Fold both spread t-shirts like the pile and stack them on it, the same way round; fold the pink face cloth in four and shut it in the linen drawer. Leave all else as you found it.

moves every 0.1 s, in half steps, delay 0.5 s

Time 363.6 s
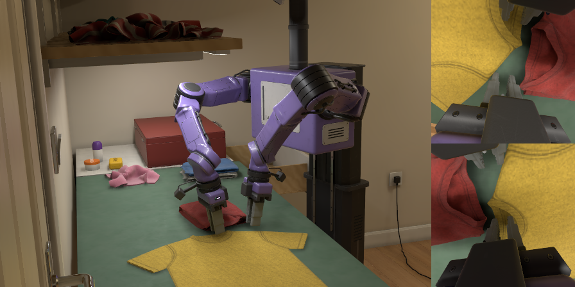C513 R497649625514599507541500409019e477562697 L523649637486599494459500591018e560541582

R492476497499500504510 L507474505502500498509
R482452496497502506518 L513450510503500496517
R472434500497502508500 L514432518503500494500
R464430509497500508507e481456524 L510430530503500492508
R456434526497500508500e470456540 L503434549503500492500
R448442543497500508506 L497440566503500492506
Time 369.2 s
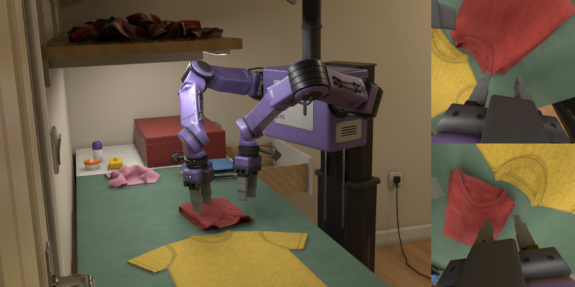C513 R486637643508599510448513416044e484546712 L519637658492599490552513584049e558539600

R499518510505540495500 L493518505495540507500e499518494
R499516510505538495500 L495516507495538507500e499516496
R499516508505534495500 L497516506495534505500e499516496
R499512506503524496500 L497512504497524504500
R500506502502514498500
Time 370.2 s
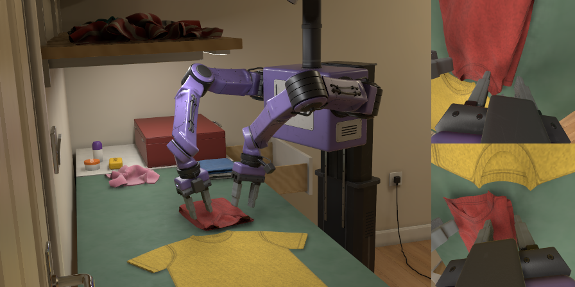C513 R485643645521597510412524459044e484549712 L516643659479597490588524541049e557546599

R498516502 L500516502
R498524502 L500524502
R498528502 L500526502
R498528502 L500528502
R498526502 L500526502498500502500
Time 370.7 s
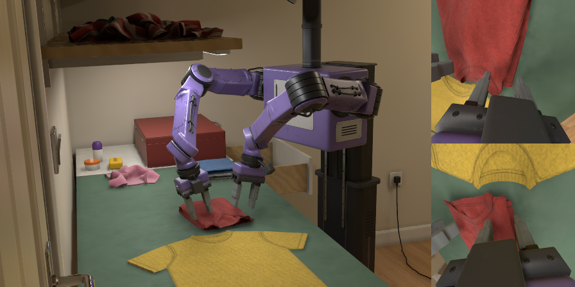C513 R485644645522597510411524460044e484549712 L516643659478597490588524540049e557546599

L500518502
R500510502
L500504500500500500500
R500502500
hold
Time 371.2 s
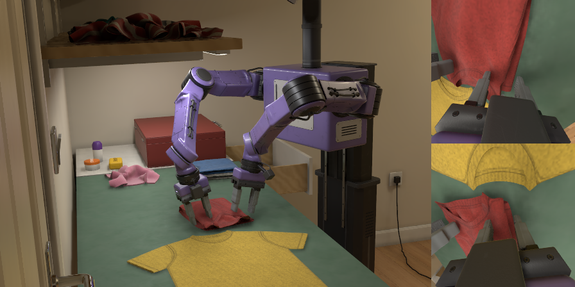C513 R484649645522597510412524460044e484552711 L516649660478597490588524540049e555549600

hold
hold
hold
hold
R500500500500500498500
R502502500 L498502500
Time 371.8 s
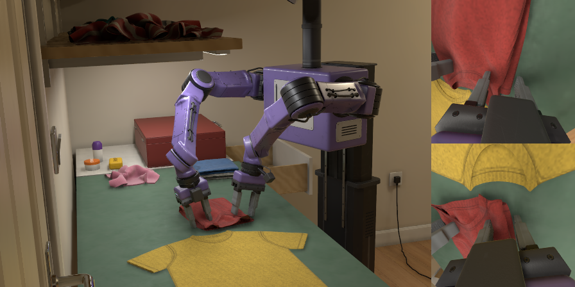C513 R484650646522597510412524460044e484553711 L516650660478597490588524540049e554550600

hold
L498504500
R500502500 L500504500
L500506500
R500502500
L500504500
hold
L500502500
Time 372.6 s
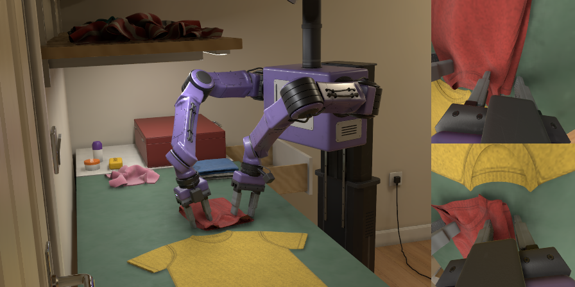C513 R485650646523597510412525460044e484554711 L516650660478597490588524540049e554550600

hold
hold
R502502502500500500495 L498500500500500500493
R504502503
R504500503500500500489 L494498497500500500494
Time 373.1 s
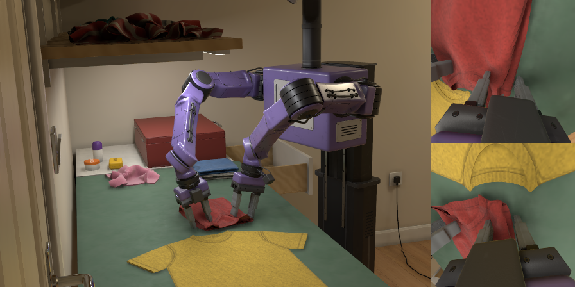C513 R485651646523597510412525460044e484554711 L516651660478597490588524540049e554551601

R504500503 L494498497
R506500503500500500493 L492500497500500500490
R506500503 L492502497500500500490
R506500503500500500495 L492502497500500500496
R506500503 L492502497
R506502503500500500494 L492502497500500500492
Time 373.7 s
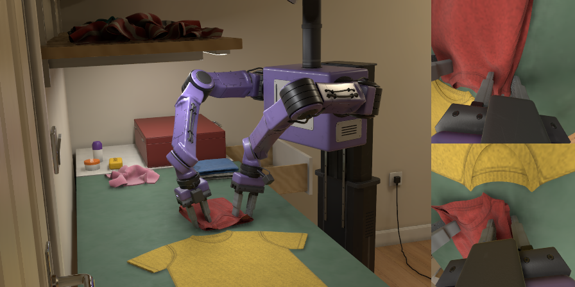C513 R485651646523597510412525460033e484554711 L515651659478597490588524540037e554551601

R506500501 L494502497
R506500503500500500495 L494502497500500500495
R506500503 L495500495
R506502503500500500496 L493500495500500500495
R506502503 L493500495
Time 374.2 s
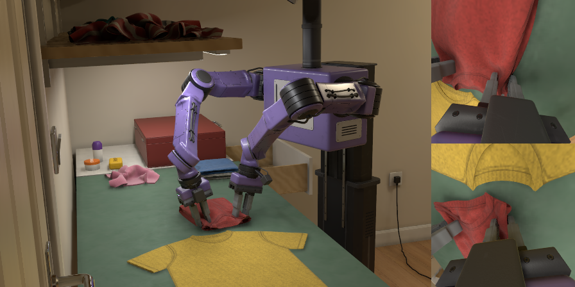C513 R486651646523597510412525460015e484553711 L514651659478597490588524540016e554551601

L492502497
R506502503 L492502497
hold
R504502501500500500490
R504502501
